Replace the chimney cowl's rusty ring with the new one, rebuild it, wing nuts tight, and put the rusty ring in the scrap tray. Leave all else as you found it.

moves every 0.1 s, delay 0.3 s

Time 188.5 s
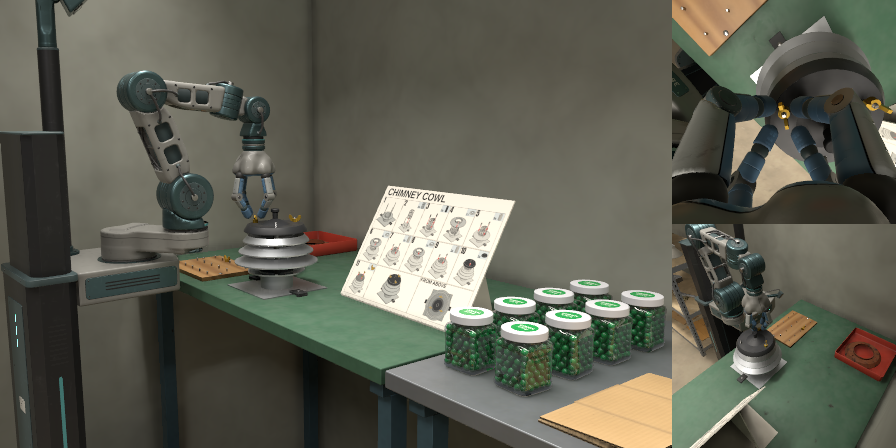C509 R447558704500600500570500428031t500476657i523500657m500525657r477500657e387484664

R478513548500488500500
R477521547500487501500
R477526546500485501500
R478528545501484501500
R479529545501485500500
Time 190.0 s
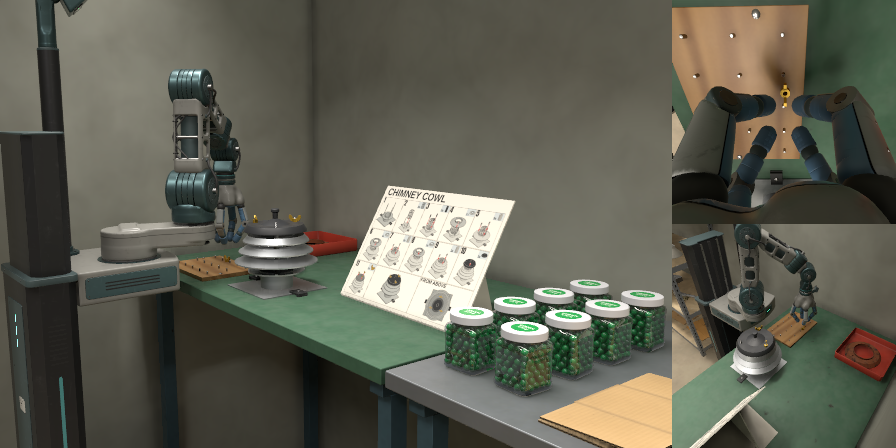C509 R418589765500600499599500484032t500475658i525500657m500526657r474500657e407480709

hold
R500506500500501500500t500503500i498500500m500498500r502500500
R500511500500502500500t500503499i497500499m500497499r503500499
R500513500500502500500t500505498i493500497m500493497r508500497
R500512500t500501500i499500500m500499500r501500500
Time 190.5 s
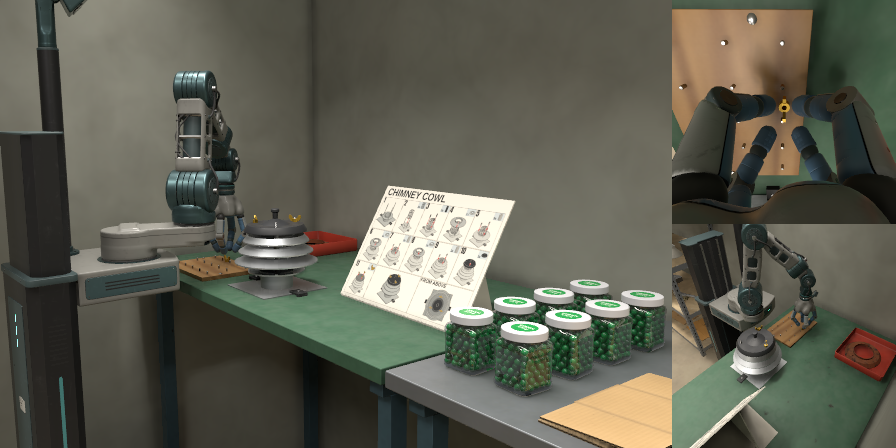C509 R417594766500600500599500485032t500475658i525500657m500526657r474500657e409480713

R500510500t500503499i496500499m500496499r504500499e504504506
R500507500t500502501i500500502m500499502r501500502
Rt500503500i498500501r502500501
R500501500t500503501i498500501m500498501r502500501
Rt500504500i496500500m500496500r504500500
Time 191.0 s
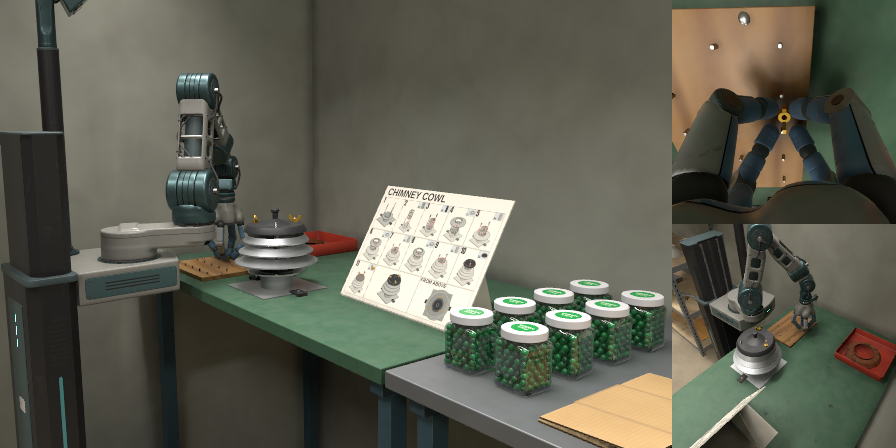C509 R417601766500600500598500482024t500479657i521500656m500522656r479500656e410482718

Rt500504500i496500500m500495500r504500500
Rt500505500i496500500m500496500r505500500
Rt500504500i496500500m500496500r504500500
Rt500499500i501500500m500501500r505500500
Rt500502498i496500498m500496498r504500498
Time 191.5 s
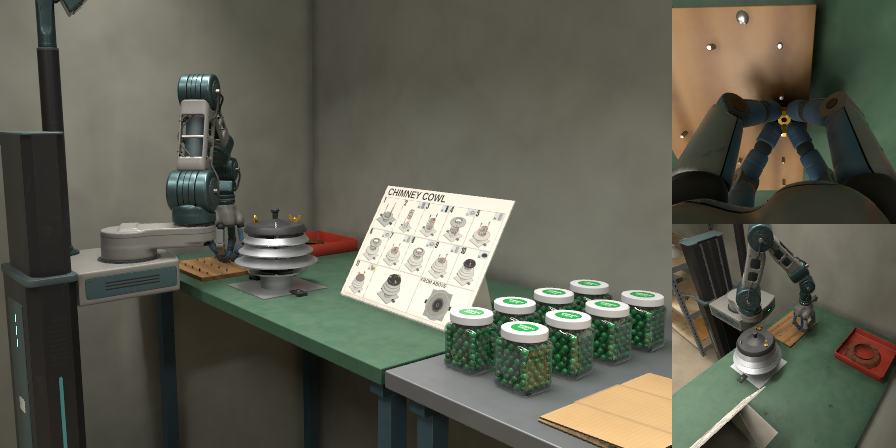C509 R417601766500600500598500482014t500484657i517500657m500517657r483500657e410482718

Rt500505497i492500496m500492496r507500496
hold
R500499500
R500497500
R500493500
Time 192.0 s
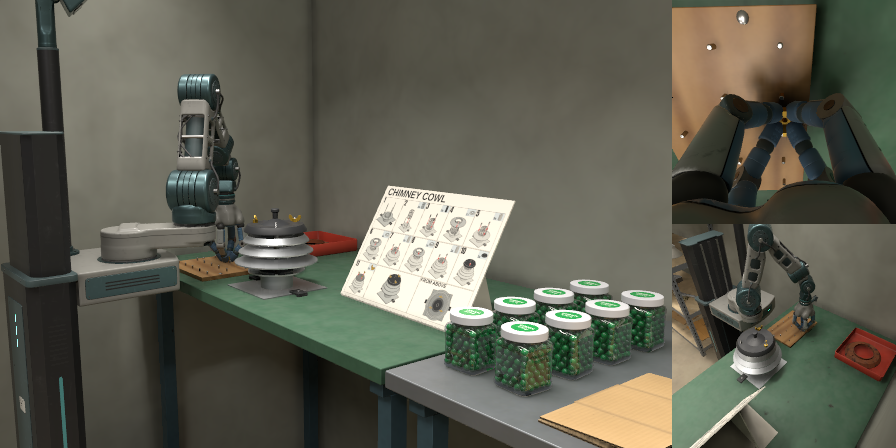C509 R417601766500600500598500482010t500487657i515500657m500515657r486500657e410482718

R501482499500499500500
R503471496500497500500
R506460488500490500500
R510455480500481500500
R515457472499473500500
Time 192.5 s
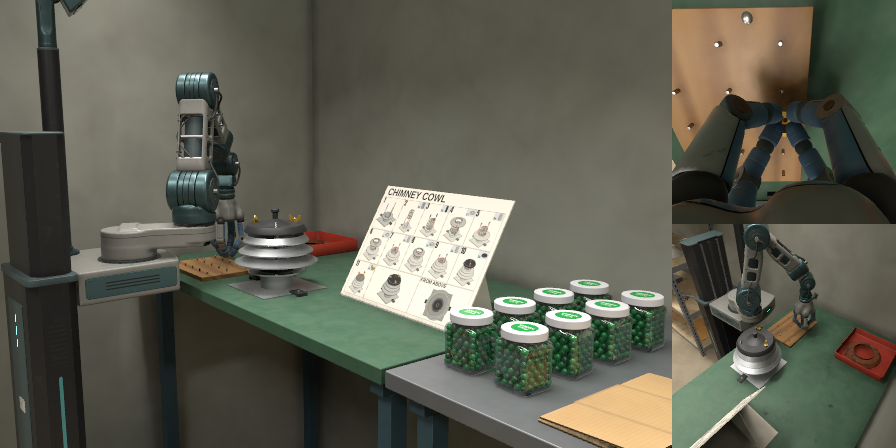C509 R418596765500600500599500484009t500487657i515500657m500515657r486500657e410481715

R519462466499469500500
R521465462499465500500
R522467459499462500500
R522468459499460500500
R522469460499458500500
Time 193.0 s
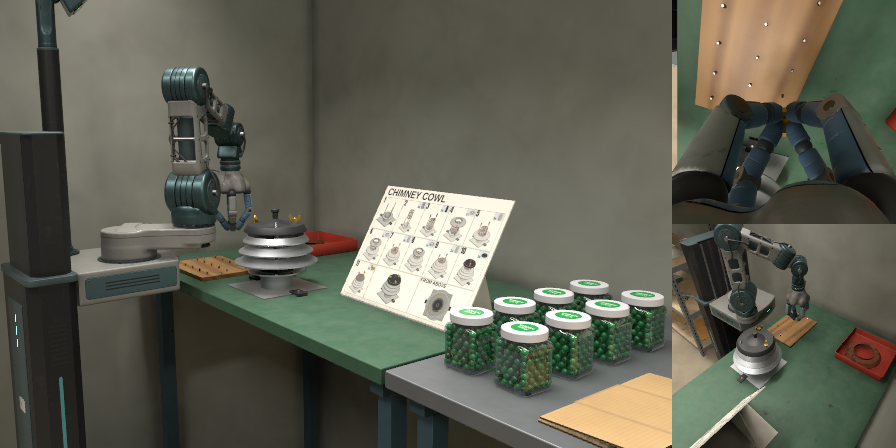C509 R425574752500600501597499526009t500487657i515500657m500515657r486500657e407479690

R522470459499457500500
R523472457499456500500
R524478455498456500500
R525483454499457499500
R526490453499459499500
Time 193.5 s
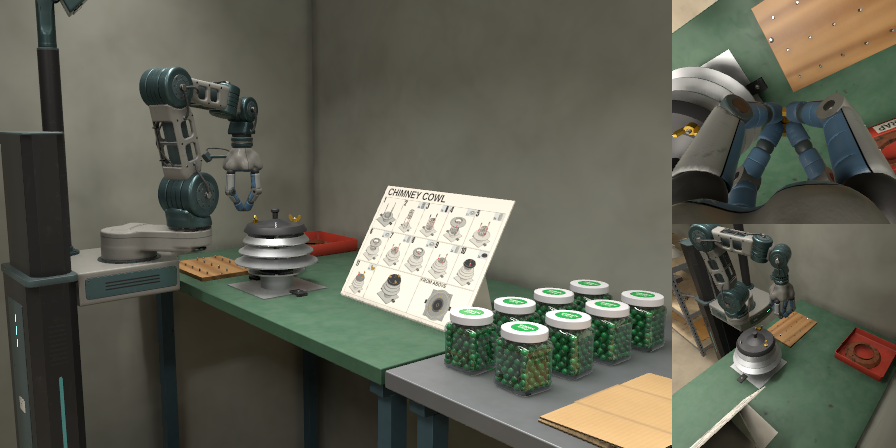C509 R437557730500600501552499585009t500487657i515500657m500515657r486500657e400481669

R527495451499461499500
R527499450499463500500
R527500450499466500500
R526502451499470499500
R525505455499475499500
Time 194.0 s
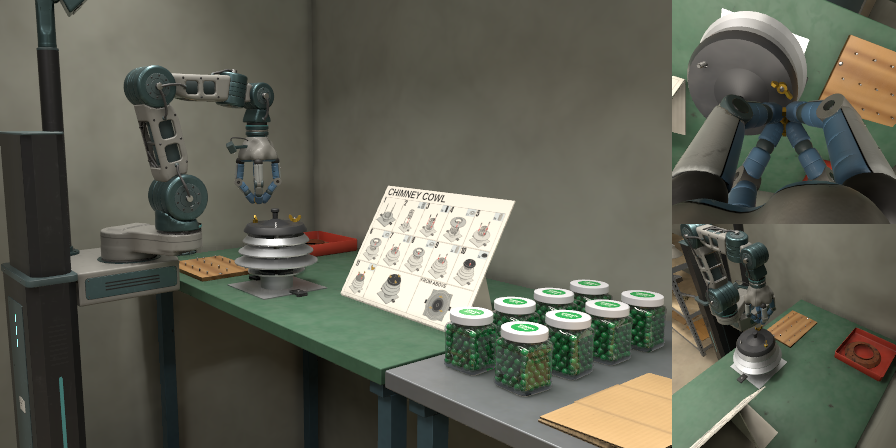C509 R450550705500600501479499598009t500487657i515500657m500515657r486500657e393481662

R517514469499483499500
R509521484499492499500
R503516494499497499500
hold
hold
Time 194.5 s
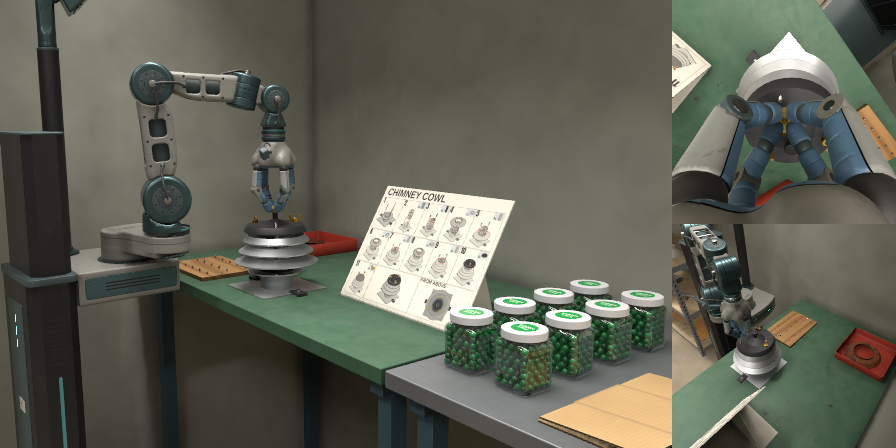C509 R461554683499600500439499580009t500487657i515500657m500515657r486500657e394479661

hold
R501502500
R502504500
R501504500
R500504500t500503499i493500496m501493497
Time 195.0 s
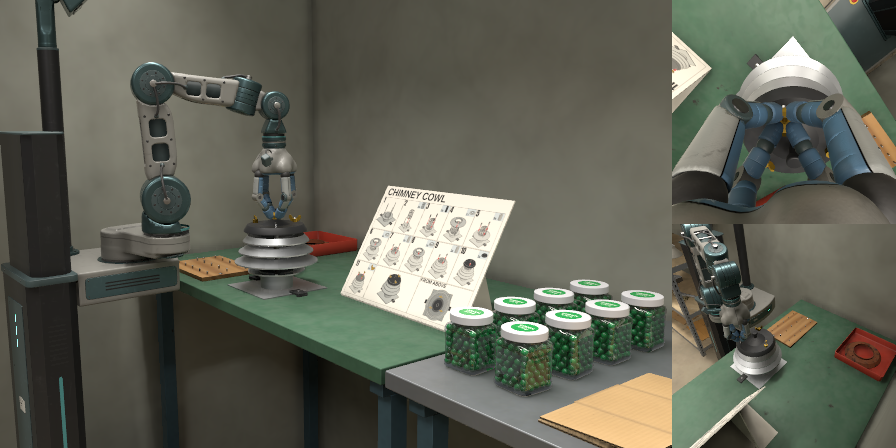C509 R462557683500600500438500579009t500487657i515500657m500515657r486500657e394479661

R500504500m501493497
R500505500m501493497
Rm501493497
Rm501493497
Rm501493497
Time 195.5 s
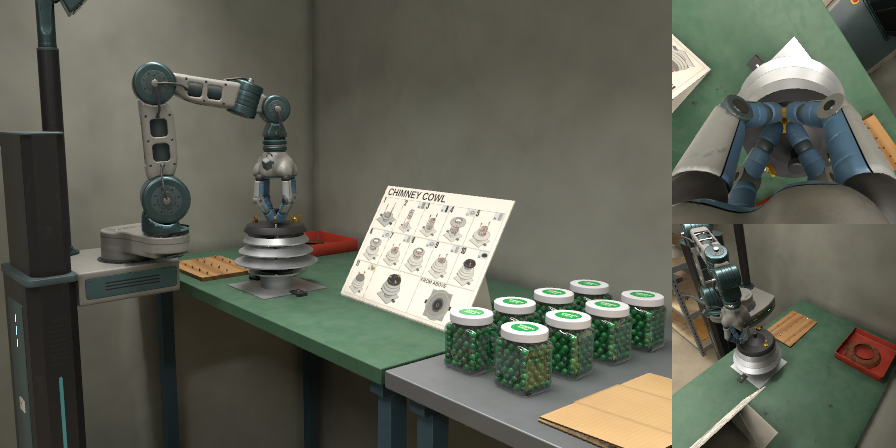C509 R462559682500600500438500579009t500486657i515500657m500515657r486500657e395479661

Rm501493497
Rm501493497
R500502500m501493497
R500503501m501493497
R499503501m501493497
R499503500t500503499i495500498m501495498r504500498
Rt500501499i498500499m500498499r501500499
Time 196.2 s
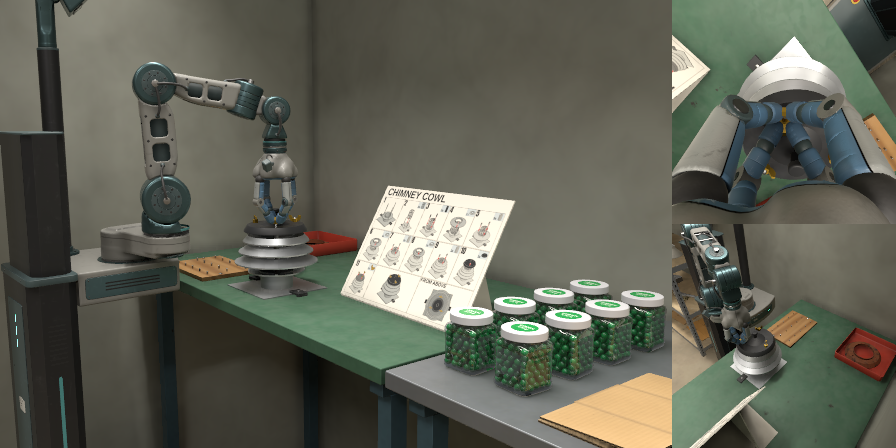C509 R462560682500600500438500579009t500486657i515500657m500515657r486500657e395479661

R500500500t500499500i501500500m500501500r499500500
Rt500497500i503500500m500503500r497500500
Rt500495500i505500500m500505500r495500500
Rt500487500i514500500m500513500r486500500
Rt500489500i510500500m500510500r488500500
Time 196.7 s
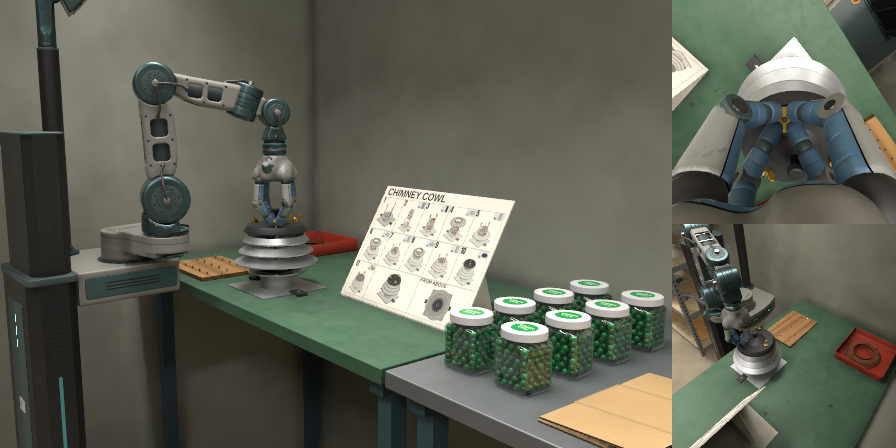C509 R462561683500600500438500579012t500485657i516500657m500516658r485500657e395479661

Rt500493500r492500500
Ri501500501
Ri500500501
Rt500493500i507500500m500507500r493500500
R502499497t500492500i508500500m500508500r492500500
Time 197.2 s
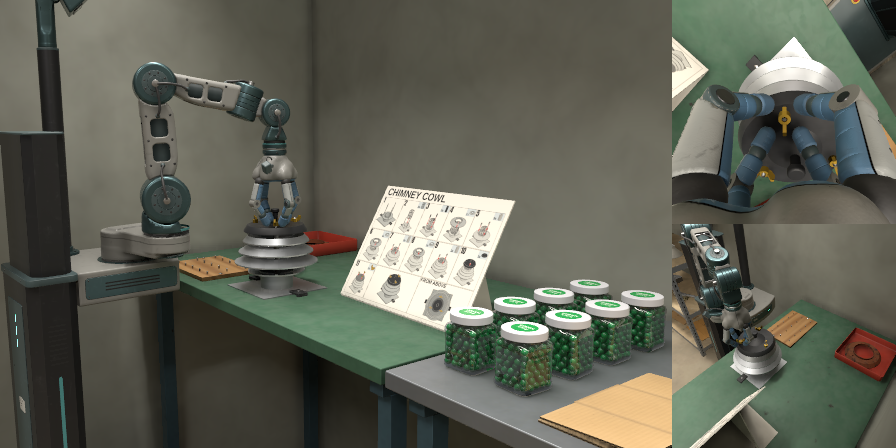C509 R462561683500600500438500579036t500472657i527500657m500527658r472500657e395479661

R503498494i507500500
R502498495
R501499498
hold
hold
R503501498
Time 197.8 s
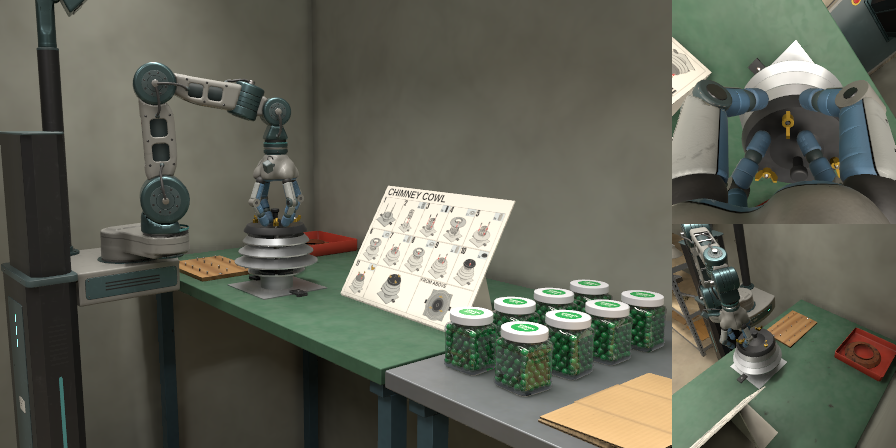C509 R463561681500600500438500579051t500465657i535500658m500535658r465500657e395479661

R507501497
R516501499
R522500500
R522500492
R515500482
R502500476m500496499
